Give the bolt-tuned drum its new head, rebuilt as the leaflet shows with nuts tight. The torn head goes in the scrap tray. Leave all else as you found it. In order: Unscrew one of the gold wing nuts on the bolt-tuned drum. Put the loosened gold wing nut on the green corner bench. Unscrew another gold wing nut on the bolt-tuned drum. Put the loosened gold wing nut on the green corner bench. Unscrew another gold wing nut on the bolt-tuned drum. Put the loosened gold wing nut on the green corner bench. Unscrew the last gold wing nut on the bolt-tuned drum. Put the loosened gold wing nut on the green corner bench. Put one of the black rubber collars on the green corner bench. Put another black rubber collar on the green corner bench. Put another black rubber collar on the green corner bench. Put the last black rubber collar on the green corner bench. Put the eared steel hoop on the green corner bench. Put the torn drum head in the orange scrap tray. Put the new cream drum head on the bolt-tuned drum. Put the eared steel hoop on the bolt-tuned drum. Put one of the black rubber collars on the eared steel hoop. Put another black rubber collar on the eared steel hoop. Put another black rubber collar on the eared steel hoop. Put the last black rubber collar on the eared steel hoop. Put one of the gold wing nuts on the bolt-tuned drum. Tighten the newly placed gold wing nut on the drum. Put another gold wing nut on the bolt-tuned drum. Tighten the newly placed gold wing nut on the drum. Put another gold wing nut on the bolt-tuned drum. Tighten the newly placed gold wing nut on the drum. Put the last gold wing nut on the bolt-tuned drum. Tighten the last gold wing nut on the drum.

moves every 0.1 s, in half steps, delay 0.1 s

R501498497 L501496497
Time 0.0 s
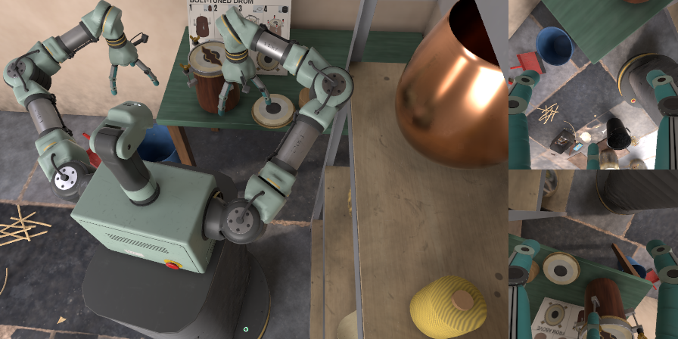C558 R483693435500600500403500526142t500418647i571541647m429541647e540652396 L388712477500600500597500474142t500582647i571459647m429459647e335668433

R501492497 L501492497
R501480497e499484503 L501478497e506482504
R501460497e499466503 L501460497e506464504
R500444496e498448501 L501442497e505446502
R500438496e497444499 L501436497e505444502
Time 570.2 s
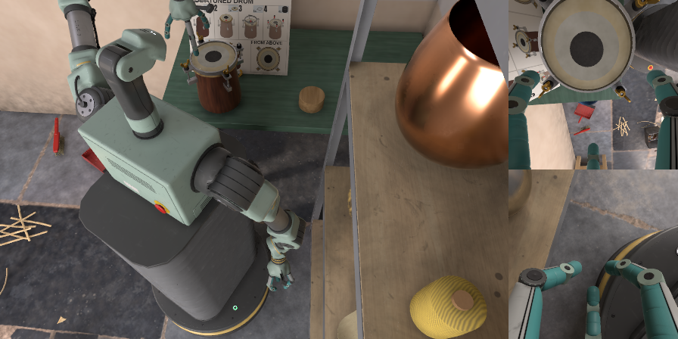C558 R510876342501591459406515532036t500474646i522513647m478513647e516754352 L442692506500600500530500405142t500582646i570459646m429459647e377631493

B536521430
B538522425
B539522424
B537521427
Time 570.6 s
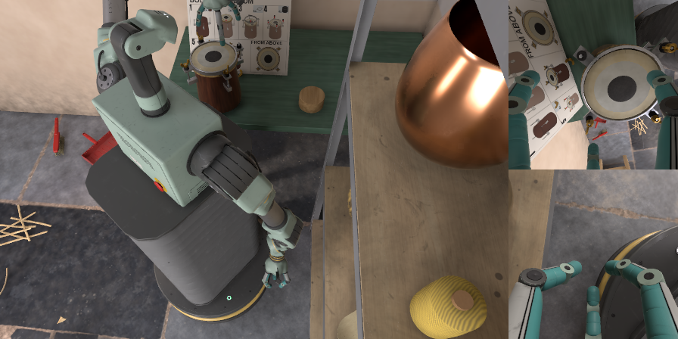C558 R506876344493591459414515549036t500474646i522513647m478513647e513754353 L471693520500600500511500401142t500582646i570459646m429459647e405631518

B533519434
B527516446
B520512461
B511507478
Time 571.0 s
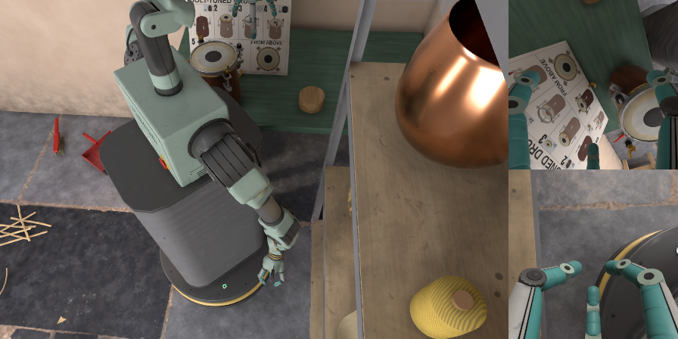C558 R502876347485591461424515563036t500474646i522513647m478513647e511754353 L498693526500600500494500400142t500582646i570459646m429459647e429631534

hold
hold
hold
hold
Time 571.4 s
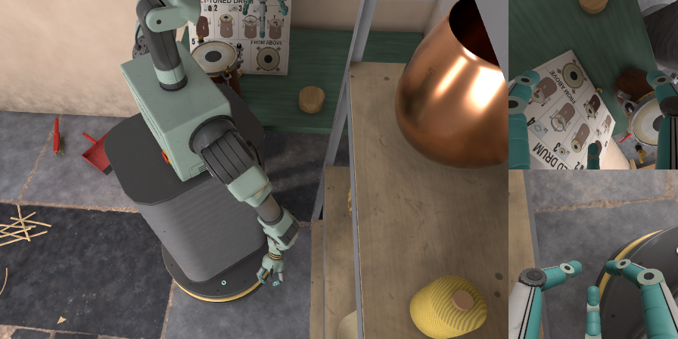C558 R501876347485591461426515565036t500474646i522513647m478513647e511754353 L501692525500600500492500400142t500582646i570459646m429459647e431631535

hold
hold
L499498498
hold
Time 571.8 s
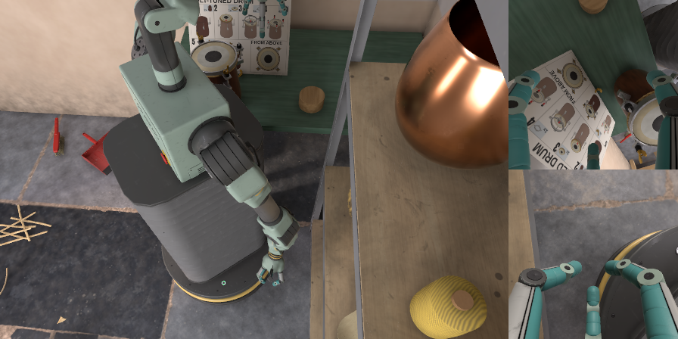C558 R501876347485591461426515565036t500474646i522513647m478513647e511754354 L502693526500600500492500400142t500582646i570459646m429459647e432631535

hold
hold
hold
L506520500496500500500
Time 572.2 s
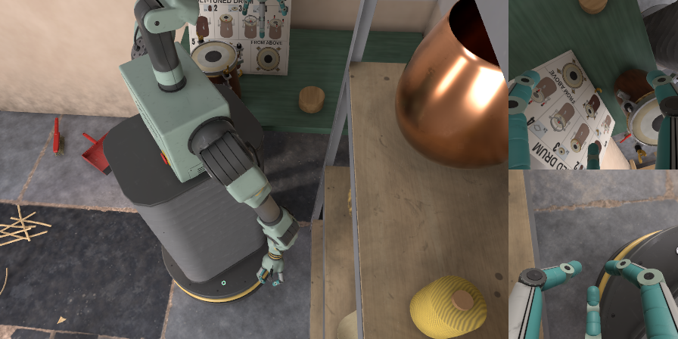C558 R501876347485591461426515565036t500474646i522513647m478513647e511754354 L501693525500600500492500400142t500582646i570459646m429459647e432631535

L515544499489500498500
L526574501480500497500
L533590503475500496500
L532604501473500497500
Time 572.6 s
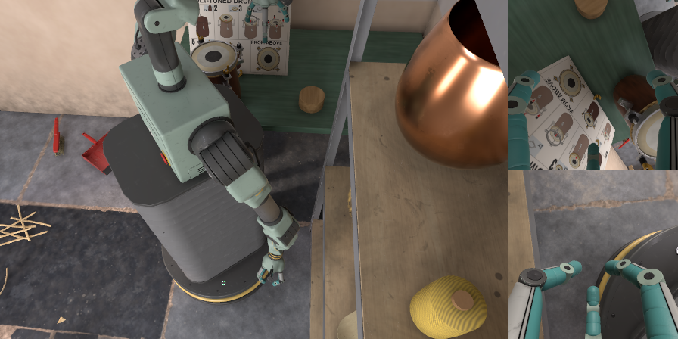C558 R501876347485591461426515565036t500474646i522513647m478513647e511754354 L505703526501600490492490401142t500582646i570459646m429459647e435638538

L528610500475500496500
L518612498479500495500
L508614497483500495500
L500614496486500497500
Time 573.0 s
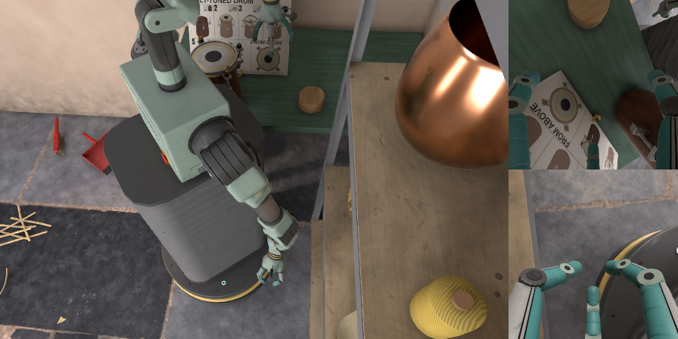C558 R501876347485591461426515565036t500474646i522513647m478513647e511754354 L510723525503597477491477403142t500582646i570459646m429459647e439652541

L496614495486500497500
L492614496487500499500
L484610497489500498500
L463590503490498497500e481550507
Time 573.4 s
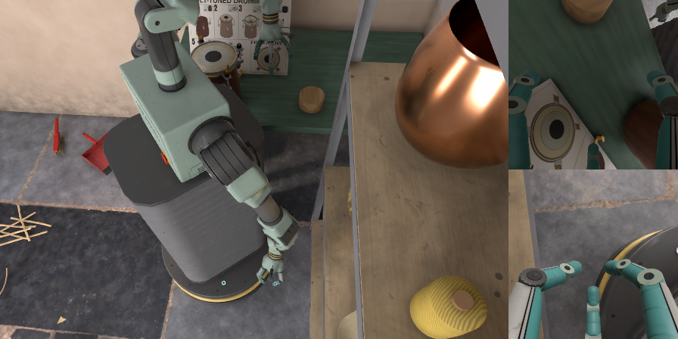C558 R501876347485591461426515565036t500474646i522513647m478513647e511754354 L509744525503595468491469405142t500582646i570459646m429459647e440665542

L439566508
L423540511
L422524509
L433512510
